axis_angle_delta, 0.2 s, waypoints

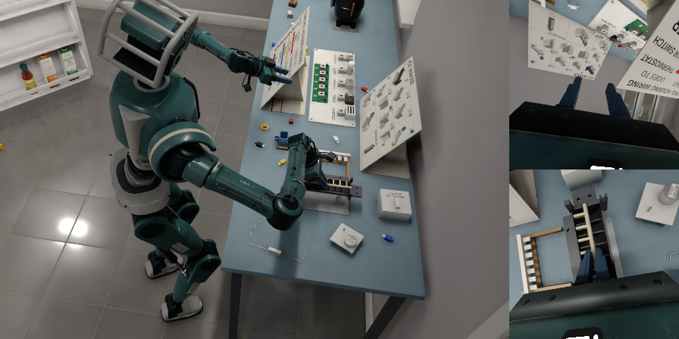R 535 -242 105, 47 -25 -85, -50 -87 -2, 6. L 552 145 269, 90 -15 -41, 16 99 0, 44. Base. Camera -149 -1064 1371, 29 58 -76, 92 -38 6

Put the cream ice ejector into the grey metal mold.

right position: 0.0 0.1 -0.4; rotation: -0.11 0.99 -0.05 0.1; gripper: 0.0
left position: 0.0 0.0 0.0
base: 0.0 0.0 0.0
